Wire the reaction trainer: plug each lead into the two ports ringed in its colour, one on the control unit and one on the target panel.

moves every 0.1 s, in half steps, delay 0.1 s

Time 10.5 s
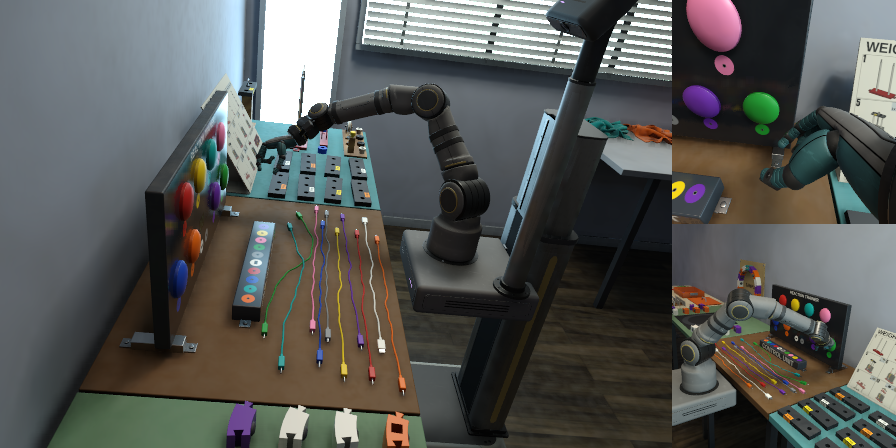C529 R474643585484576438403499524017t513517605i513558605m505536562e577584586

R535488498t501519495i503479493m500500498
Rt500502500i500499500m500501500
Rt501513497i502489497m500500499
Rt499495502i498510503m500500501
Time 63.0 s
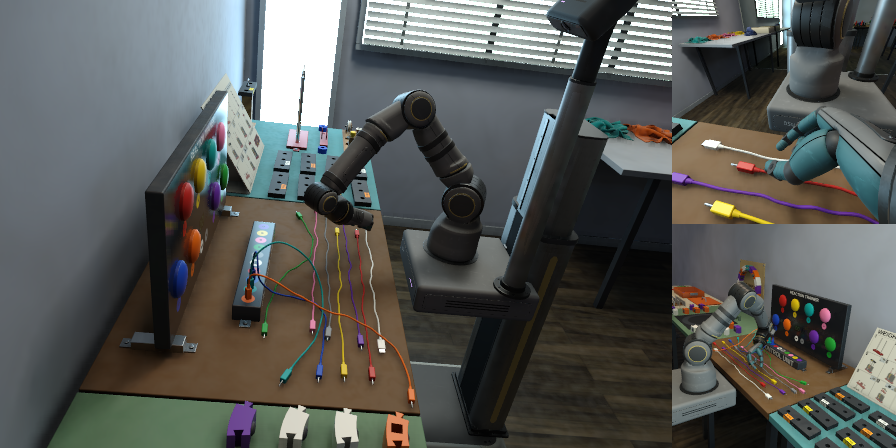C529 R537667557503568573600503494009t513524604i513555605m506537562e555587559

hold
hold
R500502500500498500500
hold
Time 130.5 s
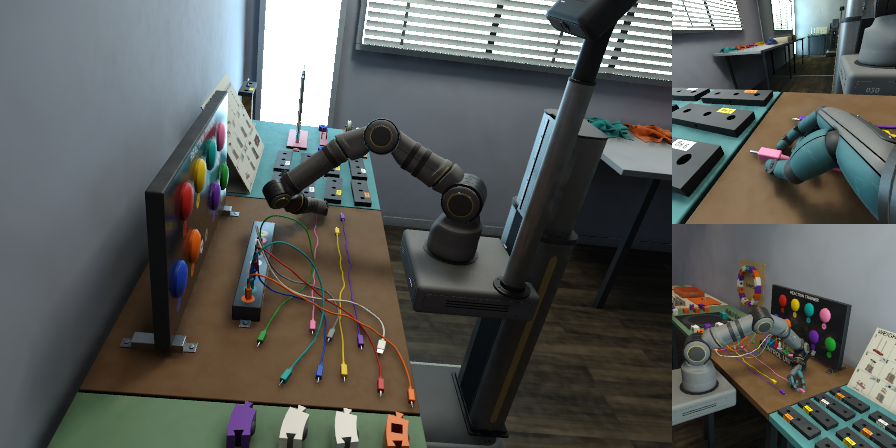C529 R508679599502564577600500497006t514527604i513553605m506537563e544607571

Rt499504500i500496500
hold
Rt499504500i500496500
Rt499503499i500497499m500500499
Rt500508497i501493497m500500497
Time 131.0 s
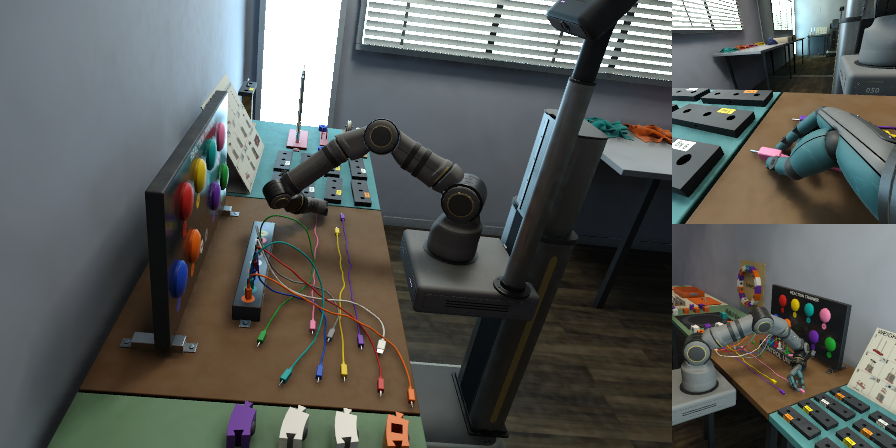C529 R508679599503564577600500497002t514529605i513551606m506537563e544607571

Rt500512496i502489496
Rt500511496m500500497
Rt499508498i501493498m500500497
Rt500506498i501494498
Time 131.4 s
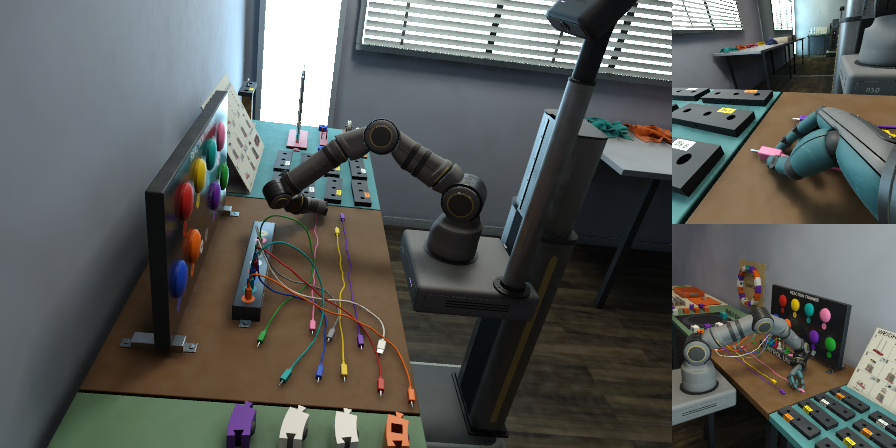C529 R508679599503564577600500497001t514530604i513550605m506537558e544607571

Rt499505499i500495499m500500497
Rt500506498i501494498
Rt500505498i501495498m500500497
Rt500507498i501494498
R500496500t499505499i500496499
R499474496
R496452489498502502500
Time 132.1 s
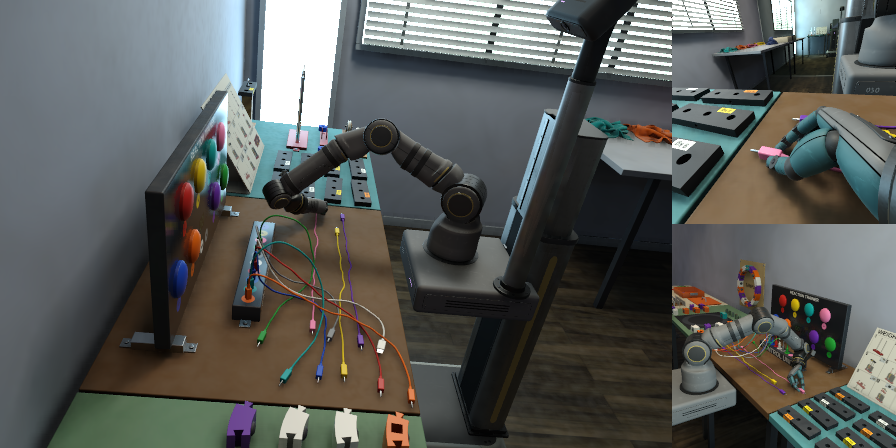C529 R508679599503564577600500497002t514530604i513550605m506537555e544607571

R492434478491506506500m500500501
R485430471479512512500
R481432462470518517500
R475436457464522520500
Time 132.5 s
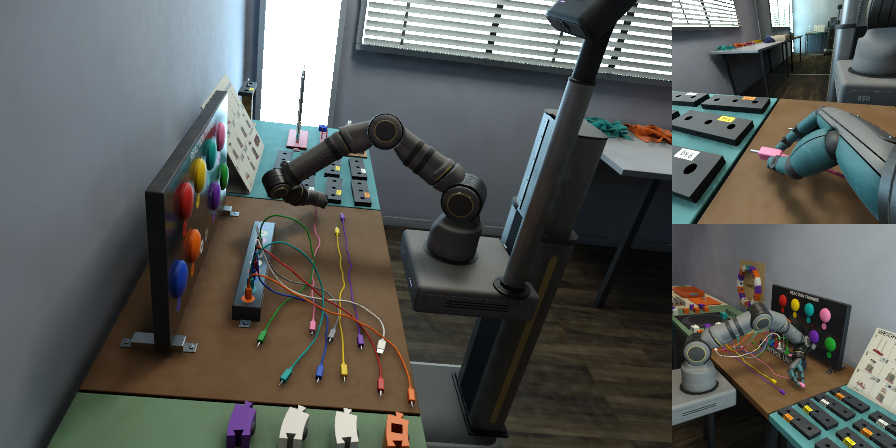C529 R506670596503569573600503493002t513530605i513551605m506537555e547601570

R474442453460522521500
R473446450459522523500
R471452446457522523500
R470456444459524523500
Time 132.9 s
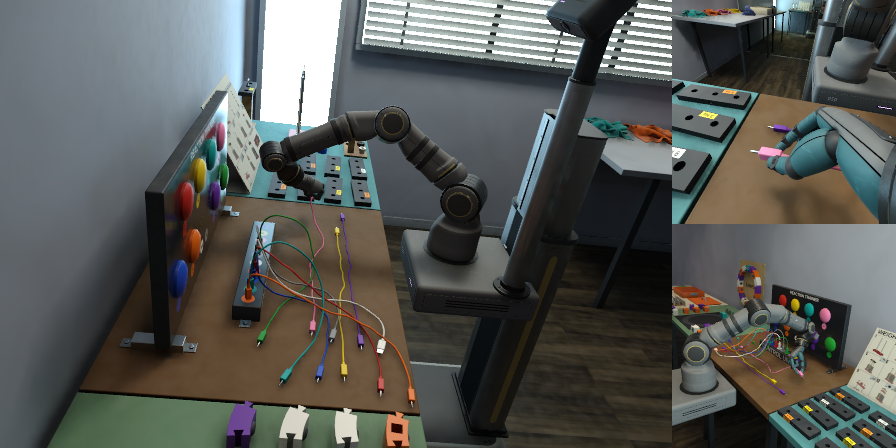C529 R502662588502583556597512480002t513530605i513551605m506537555e549597571

R470464442459524523500
R468472439459524523500
R469478437457522523500
R468482433457522523500t501504498
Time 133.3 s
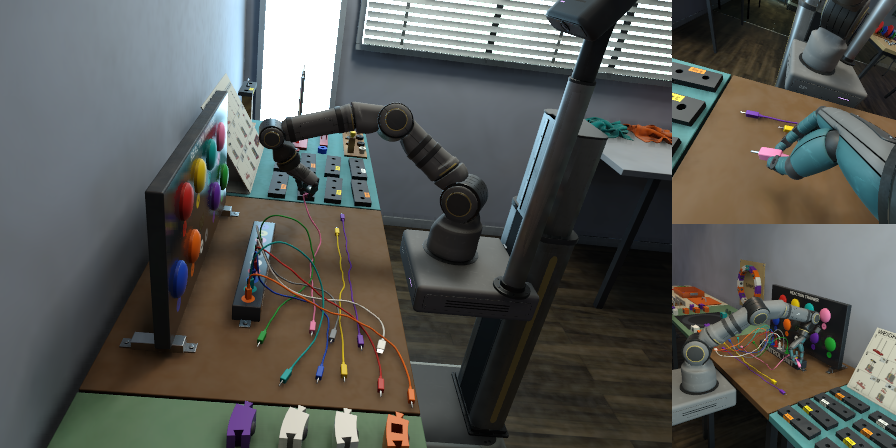C529 R497657578497593537592518465002t513530605i513551605m506537556e550597572

R468484433457524523500
R468486433459524523500
R468486433459524523500t501505498i501494498
R468486433459524523500t501504499i501495498
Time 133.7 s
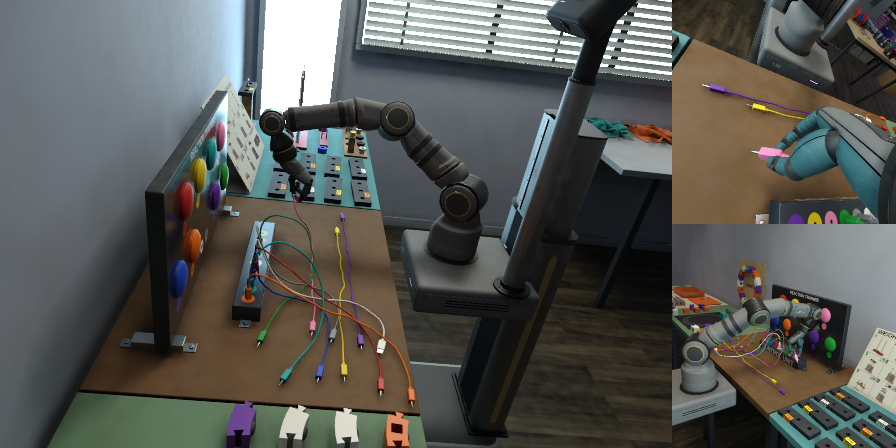C529 R492654567488598517584519449002t513530604i513551605m506537556e552596574

R468486431459524525500t501505499
R468488433459524525500t500506498i501494498m500500499
R468488431457522525500t500508498i501493498
R468488433457522523500t500509497i501492497m500501498e517500530
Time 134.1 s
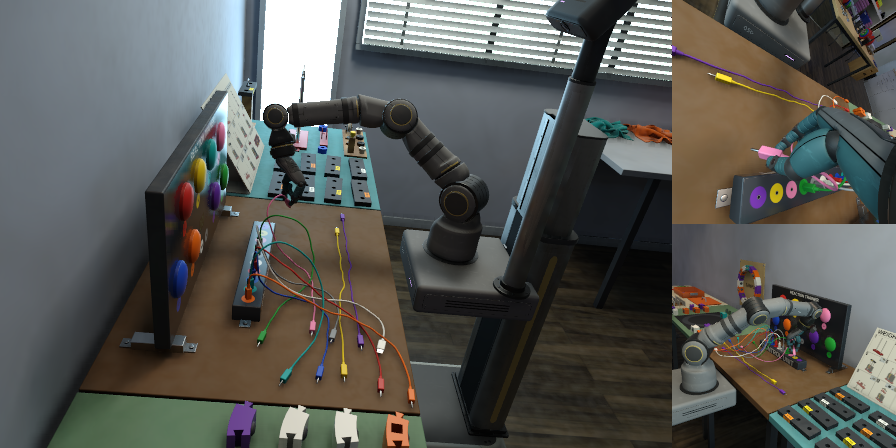C529 R487653555476597498575517435001t514530604i513550605m506537555e554595577

R468488433457522523500t500510497i501490497
R468492433457524523500t501511497i502489497
R468502439459524523500m500500499
R469516448459524523500i502489496
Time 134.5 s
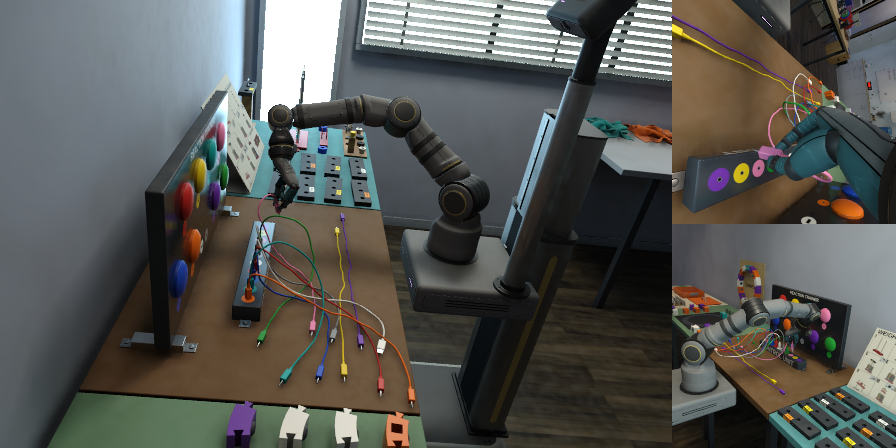C529 R481651544464591480564509424001t514530604i513550605m506538554e556595582

R471534460459522523500
R474548473463520522500
R481552484472516517500
R487550492482510511500
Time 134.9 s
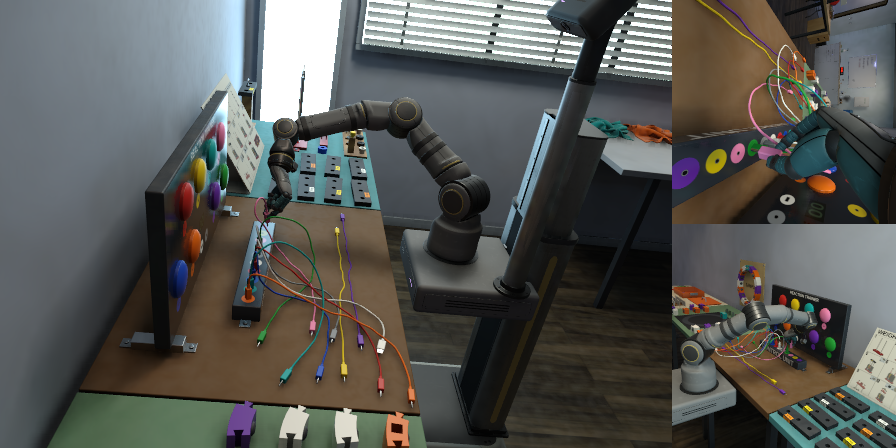C529 R476656537450580467554499416001t514530604i513549605m506538553e558600588

R493534495t500507498i501493498
Rt500504499i500497499
Rm500500501
Rm500500502
